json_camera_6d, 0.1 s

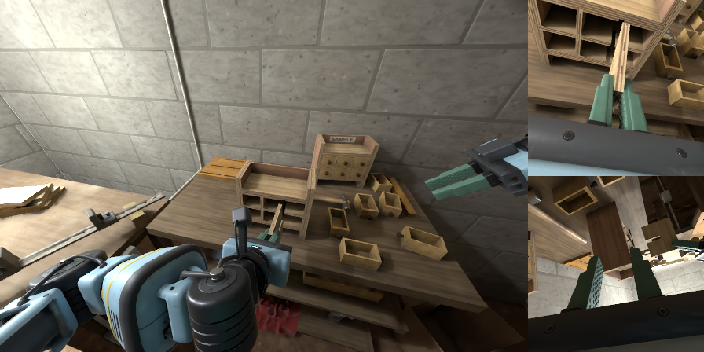R 362 26 367, -65 47 59, -39 46 -80, 32. L 18 133 395, 30 -8 95, 95 12 -29, 9. Base. Head -1 35. Camera 1328, 0 -82 -57
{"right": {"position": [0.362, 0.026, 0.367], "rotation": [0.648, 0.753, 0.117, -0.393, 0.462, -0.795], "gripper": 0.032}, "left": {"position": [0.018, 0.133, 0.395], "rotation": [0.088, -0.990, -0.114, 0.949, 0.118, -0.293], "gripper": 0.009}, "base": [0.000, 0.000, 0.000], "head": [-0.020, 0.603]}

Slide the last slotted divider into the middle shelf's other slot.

{"right": {"position": [0.376, 0.033, 0.365], "rotation": [0.683, 0.724, 0.097, -0.428, 0.504, -0.750], "gripper": 0.032}, "left": {"position": [0.024, 0.155, 0.419], "rotation": [0.112, -0.989, -0.097, 0.968, 0.131, -0.212], "gripper": 0.000}, "base": [0.000, 0.000, 0.000], "head": [-0.019, 0.603]}
